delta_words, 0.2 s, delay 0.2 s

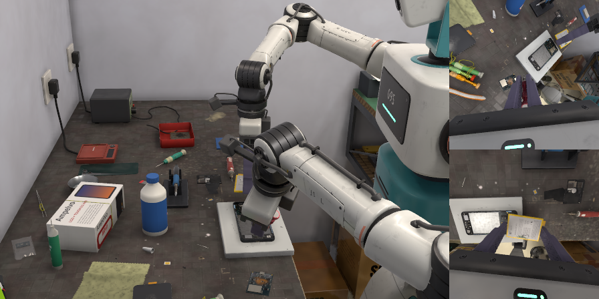R 65 575 1119, 0 100 -1, 8 1 100, 86. L 72 519 826, -5 84 54, 42 -47 77, 11. Base. Camera 646, 0 41 91, 100 -1 0

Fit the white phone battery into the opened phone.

R right 7 down 14 near 78 tipnear 1 ccw 10 close 4 L right 0 tipaway 0 close 11 B500500500
